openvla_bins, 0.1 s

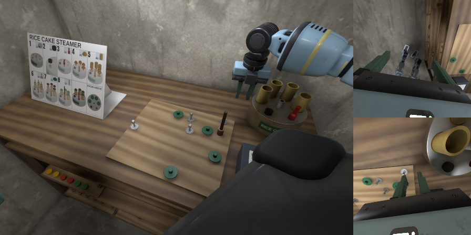R 247 -83 641, 0 70 71, 97 18 -18, 28. L -292 143 204, 0 71 71, 61 -56 56, 110. Base. Head -36 45. Camera 536, 0 -71 -71

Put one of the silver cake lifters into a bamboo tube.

120 139 134 128 128 128 65 128 128 128 128 128 128 255 128 128 128 128 128
